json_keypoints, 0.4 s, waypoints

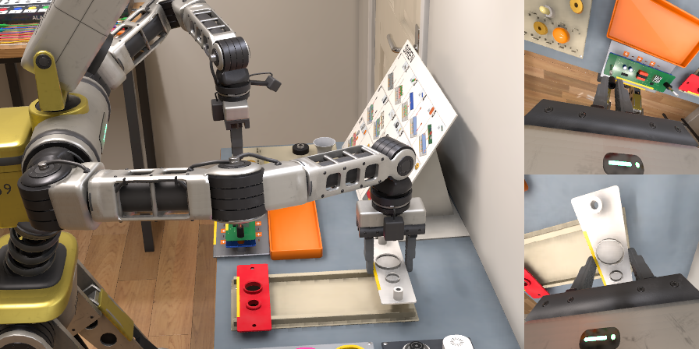R 594 -185 59, 0 0 -100, 100 -6 0, 57. L 353 158 135, 0 -1 -100, 5 -100 1, 13. Base. Camera 306 -1413 912, 5 88 -47, 100 -8 -5
{"right": {"points": [594.2, -184.5, 179.4, 556.1, -182.3, 59.3, 632.8, -186.9, 59.4]}, "left": {"points": [353.1, 158.7, 254.8, 353.6, 141.4, 135.0, 352.0, 174.5, 134.7]}, "base": [0.0, 0.0, 0.000]}

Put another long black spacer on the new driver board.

{"right": {"points": [594.1, -184.5, 179.5, 559.5, -182.5, 59.4, 629.3, -186.6, 59.6]}, "left": {"points": [353.0, 160.7, 227.4, 353.5, 146.2, 107.5, 352.2, 173.9, 107.3]}, "base": [-0.1, 0.0, 0.000]}
